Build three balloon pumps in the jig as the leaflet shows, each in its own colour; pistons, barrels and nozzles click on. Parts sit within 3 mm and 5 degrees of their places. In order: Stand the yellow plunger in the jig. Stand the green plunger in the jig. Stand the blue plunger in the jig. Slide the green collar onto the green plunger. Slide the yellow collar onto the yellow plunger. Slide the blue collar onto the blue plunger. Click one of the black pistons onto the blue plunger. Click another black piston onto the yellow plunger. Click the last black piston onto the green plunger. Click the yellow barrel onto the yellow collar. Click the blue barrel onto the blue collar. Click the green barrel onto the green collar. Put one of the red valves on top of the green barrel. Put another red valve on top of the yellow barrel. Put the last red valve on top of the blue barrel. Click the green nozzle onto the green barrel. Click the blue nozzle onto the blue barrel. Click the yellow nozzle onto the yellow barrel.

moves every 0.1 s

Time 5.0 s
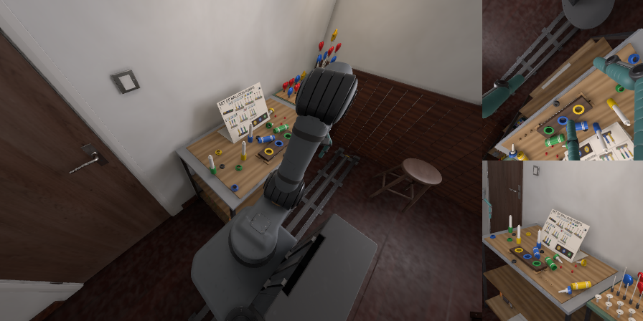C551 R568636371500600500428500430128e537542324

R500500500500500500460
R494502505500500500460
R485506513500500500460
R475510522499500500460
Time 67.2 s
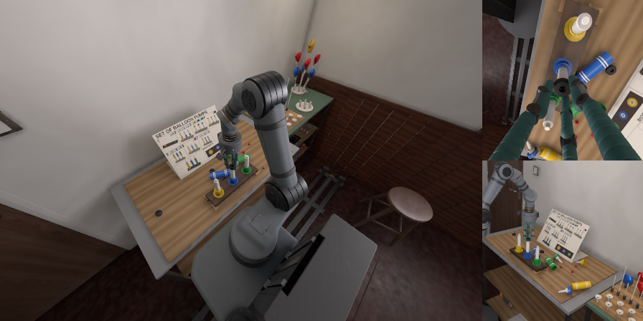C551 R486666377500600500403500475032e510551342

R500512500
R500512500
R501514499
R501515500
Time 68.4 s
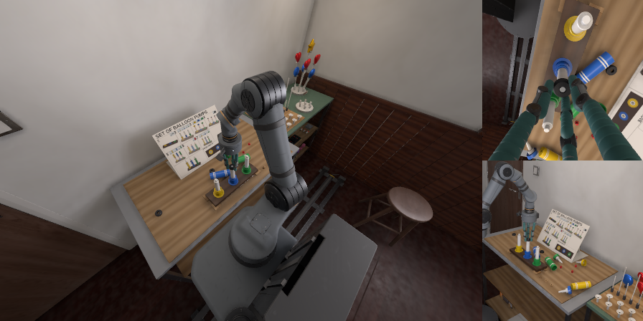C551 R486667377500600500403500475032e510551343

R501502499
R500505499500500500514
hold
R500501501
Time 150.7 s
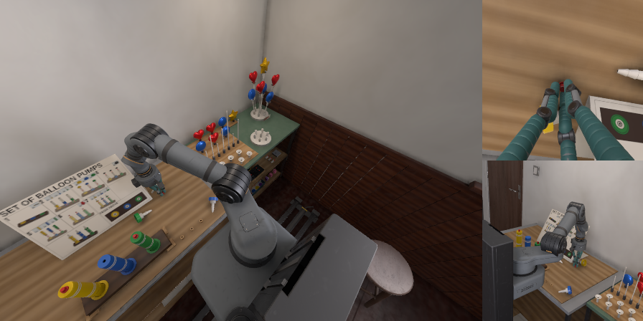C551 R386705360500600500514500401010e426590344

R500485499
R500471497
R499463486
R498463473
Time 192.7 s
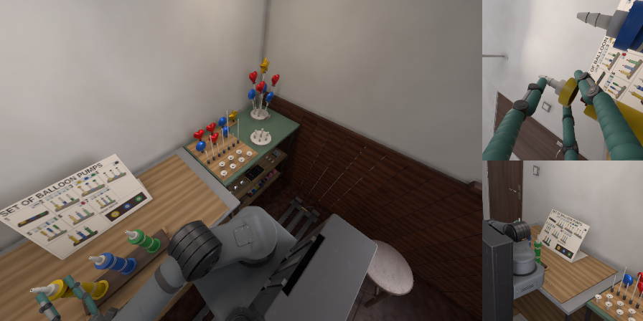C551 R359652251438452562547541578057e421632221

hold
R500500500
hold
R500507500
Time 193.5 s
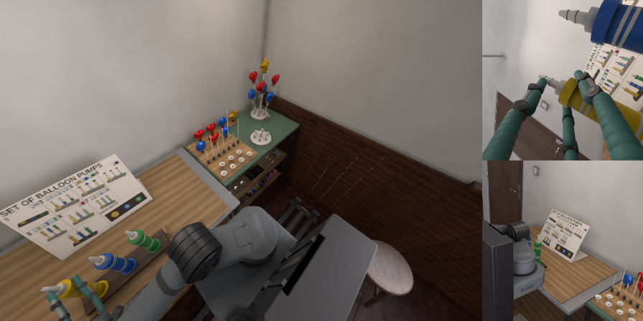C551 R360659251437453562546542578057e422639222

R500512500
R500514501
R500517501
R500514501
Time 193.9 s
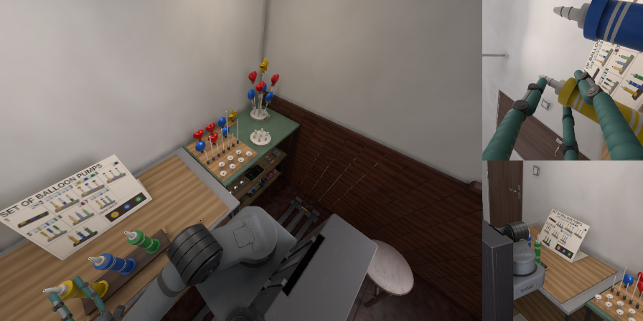C551 R358661250438450561545542579057e421645223

hold
R501510502
R496503499500500499500
hold
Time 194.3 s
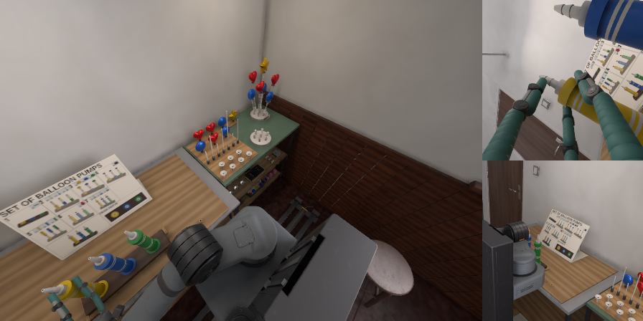C551 R358661251438450560545540580057e422645224

hold
hold
hold
R500503500
R501502500
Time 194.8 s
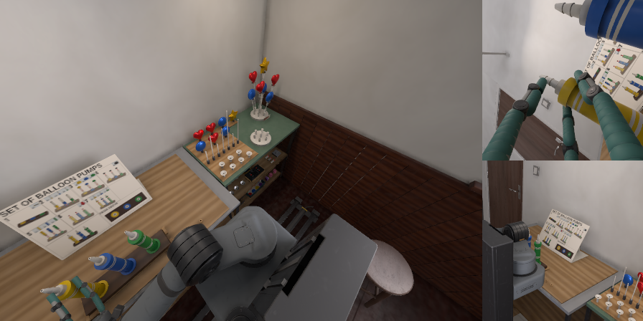C551 R358661251438450560545540580057e422645224

R501501500
R501500500
R501499501
R503497501498500500500
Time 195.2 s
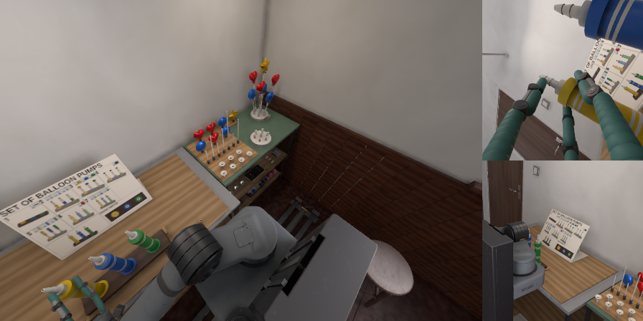C551 R359661251437451561545541579057e422643223

R506495502497501499500
R505496501
R502498501499501500500
hold
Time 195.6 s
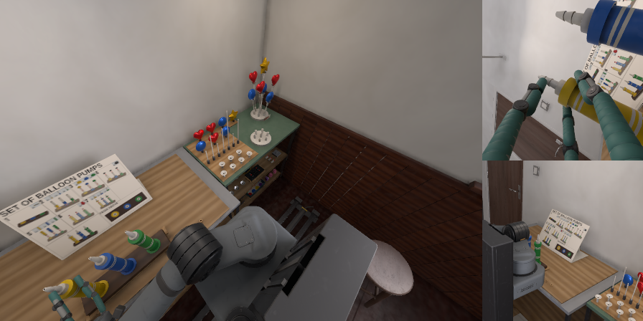C551 R360659251438453563546543578057e422640221

R500500500
hold
R500501499
R500504500
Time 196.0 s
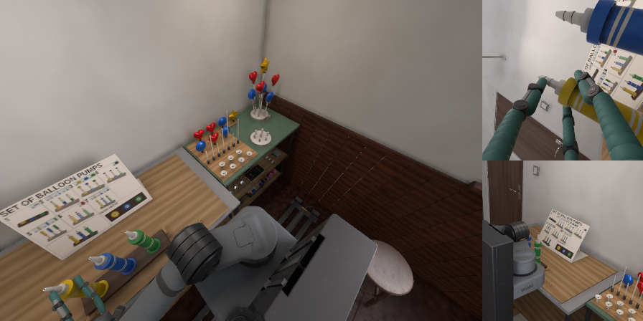C551 R360660251438453563546543578057e422640221

R500505500500500500519
R500504500
hold
hold
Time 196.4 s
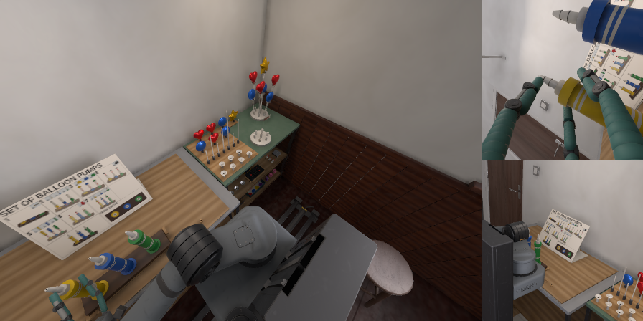C551 R360661251438453563546543578075e423642222

hold
hold
R501499499
R507495494e501492487
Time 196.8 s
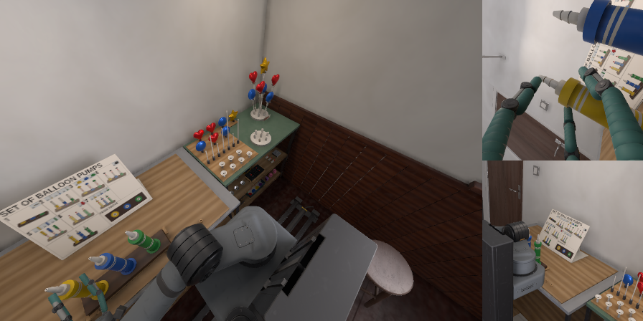C551 R361661251438453563546543578076e423641221

R512491489
R511485488
R507479493e499476484
R505470497e496467483
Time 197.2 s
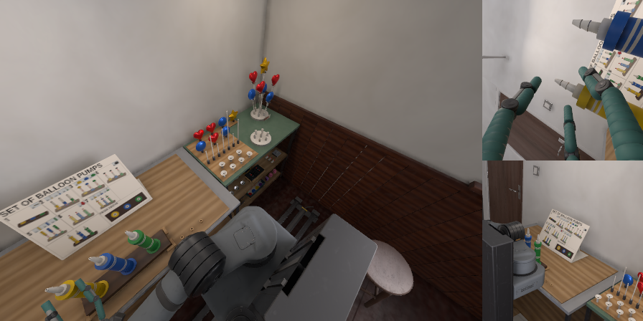C551 R365653247437453562546543578076e423633214

R506462494e498459483
R506457493e501455485
R507456494
R507457495
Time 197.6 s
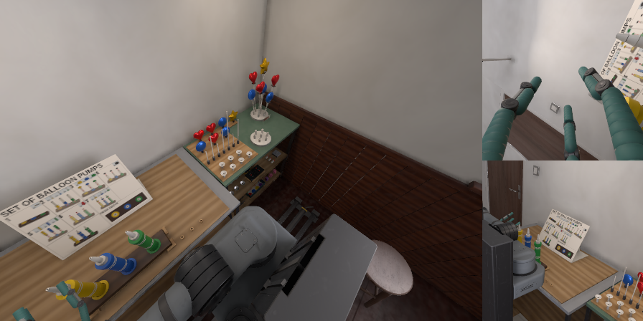C551 R367635244437454562545543578076e423614208

R505459495
R504466495
R503475496
R501487497
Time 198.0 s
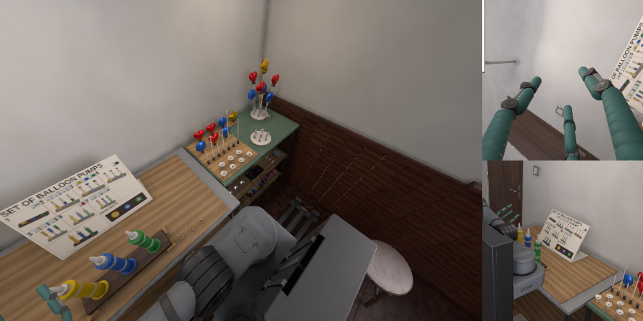C551 R369622243437454563546543578076e426599207

R500496499
hold
hold
hold
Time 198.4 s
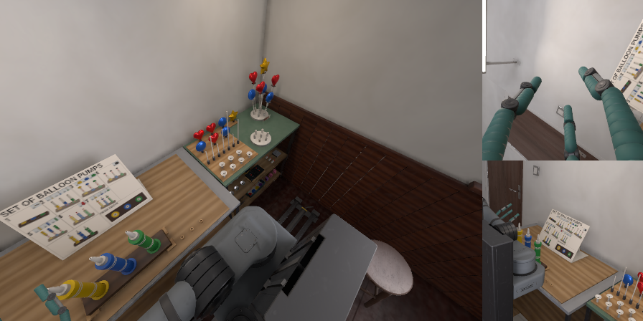C551 R369622242438453563546543578076e426599207

hold
hold
hold
hold
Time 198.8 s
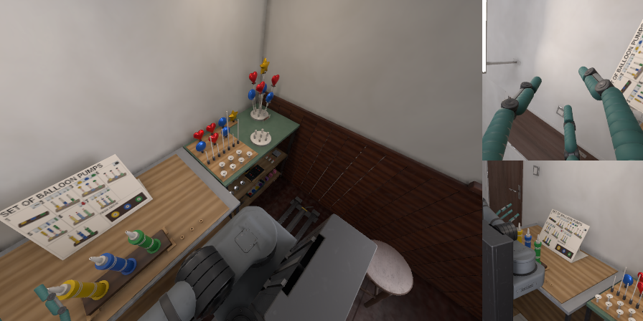C551 R369622242438453563546543578076e426599207

hold
hold
hold
hold
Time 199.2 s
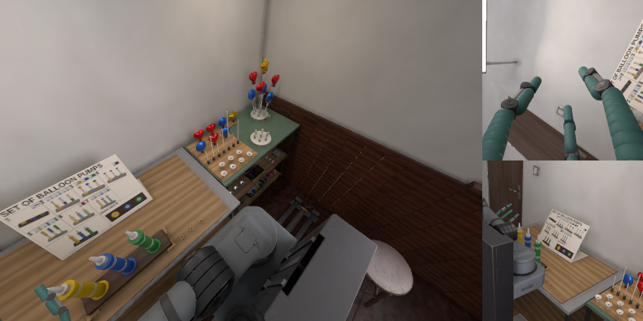C551 R369622242438453563546543578076e426599207

done
